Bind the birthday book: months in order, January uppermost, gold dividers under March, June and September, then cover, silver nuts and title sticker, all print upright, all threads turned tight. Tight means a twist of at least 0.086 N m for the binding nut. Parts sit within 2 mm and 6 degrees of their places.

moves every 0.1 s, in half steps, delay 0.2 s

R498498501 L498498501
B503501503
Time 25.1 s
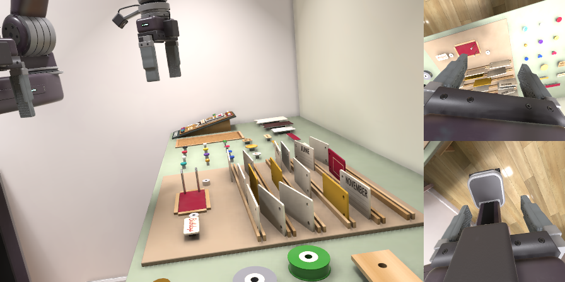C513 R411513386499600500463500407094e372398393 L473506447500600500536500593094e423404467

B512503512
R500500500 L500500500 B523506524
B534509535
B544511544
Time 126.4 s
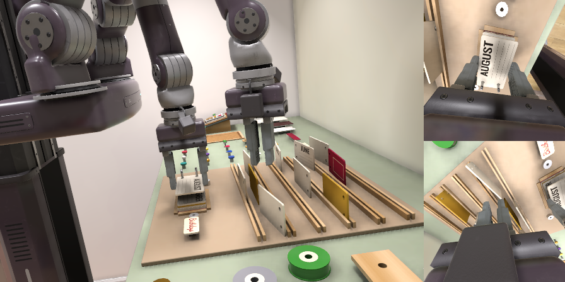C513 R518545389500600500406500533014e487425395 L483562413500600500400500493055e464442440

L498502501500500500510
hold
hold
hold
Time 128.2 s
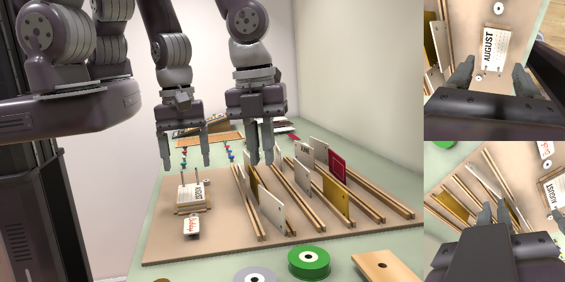C513 R518545389500600500406500533014e487425395 L483550415498600497400498499070e463433445

L506486536482532507500
L506486536481532505500
L506488536480534501500
L506486536479534499500
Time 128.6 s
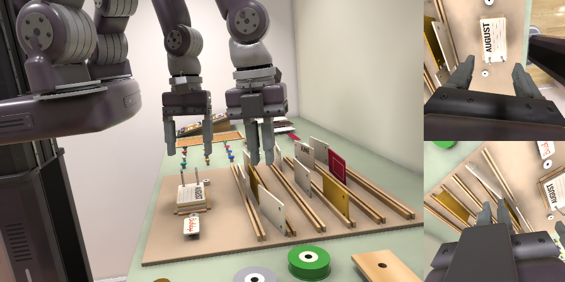C513 R518545389500600500406500533014e487425395 L484546422492599486403495522070e466428453

L506486533479532496500
R498498504 L506488533478532495500
R498498514499496498500 L506486533478530492500
R498500530499490498500 L509486534477530487500e516492539
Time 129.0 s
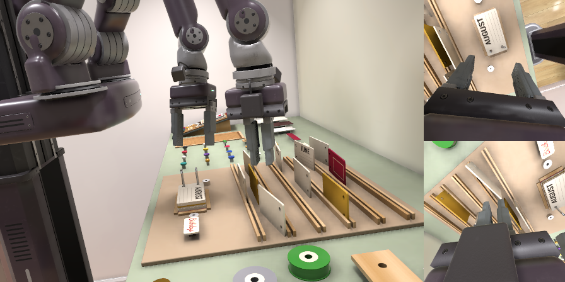C513 R518545389500600500406500533014e487425395 L486543429488595473411502545070e470424462

R496502557500482500500 L507486535479528486500e517494538
R498504581500474500500 L508488532478528485500e516494539
R498504594500470500500 L508488532478526482500e513496538
R497504599500468500500 L509486534478526479500
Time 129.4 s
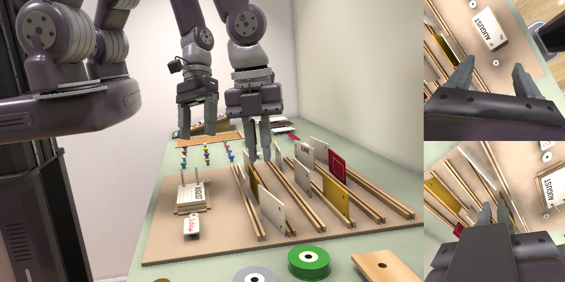C513 R518546398500600500403501524014e487425399 L488540437489591459423519562070e474422471

R496506598500468500500 L508486532481524477500
R497508592501470502500 L508486529483522475500
R497510574503476500500 L508486529482522474500
R497514554503482500500 L511486530483522472500
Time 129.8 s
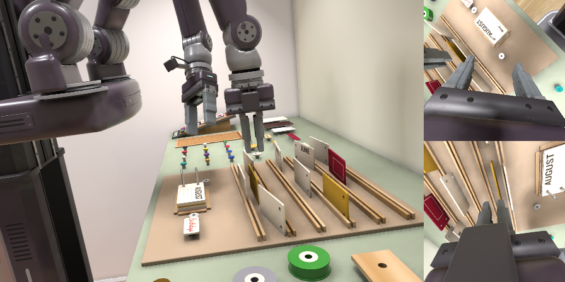C513 R517548419500600498400500500014e488426413 L490537444495585447441540570070e476422480

R498514532502488499500 L511488530485520471500
R498510514 L508488529486518470500
L508488529489516467500
R498500501 L508488527489514467500
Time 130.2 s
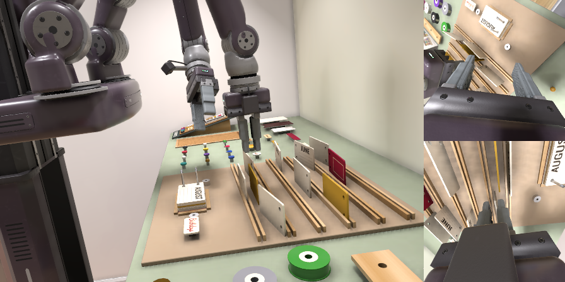C513 R517551429500600499401500488014e489429421 L493535450504577437463560571070e476422489

L506490521493510475500
L504492515496508482500
L502496506
L500498500500500497500
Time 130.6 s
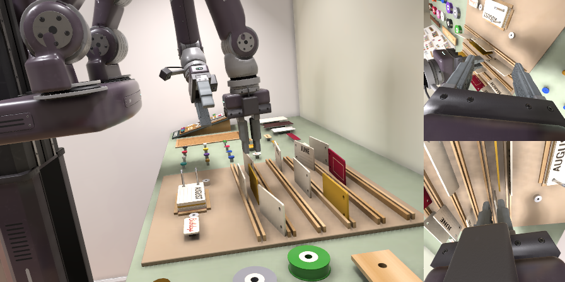C513 R517551429501600499401501488014e489430421 L495532456513571431483570569070e476423496

hold
hold
hold
hold
